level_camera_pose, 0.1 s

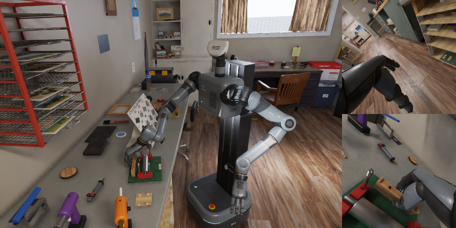R -248 771 1026, 0 100 0, -99 0 -14, 19, tips 17 29 124, 25 64 124, 6 63 124, -14 62 120. L 317 935 867, 0 100 1, 33 0 94, 96, tips 17 13 122, 29 -106 123, 6 -107 125, -18 -107 121. Base. Camera 1568, -2 41 91, 100 4 0
R438693507500600500401500486019t500500500i500500500m500500500r500500500 L579734467500600501533500594096t500500500i500500500m500500500r500500500 B500500500

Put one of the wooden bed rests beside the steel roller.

R438693506500600500401500486025t500494500i500505500m500505500r499506500
